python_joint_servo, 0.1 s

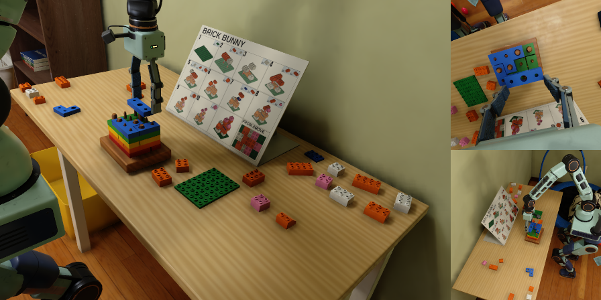R joints -2 27 30 111 -18 47 43, 429 206 140, -1 0 -100, 2 100 0, 88. Torso joints 293. Base. Camera -1 -557 539, 59 61 -53, 75 -66 7
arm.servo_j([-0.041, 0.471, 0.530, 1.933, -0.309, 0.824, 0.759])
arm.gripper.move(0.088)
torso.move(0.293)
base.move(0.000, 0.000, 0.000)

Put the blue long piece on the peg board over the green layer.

arm.servo_j([-0.044, 0.474, 0.528, 1.935, -0.310, 0.819, 0.762])
arm.gripper.move(0.079)
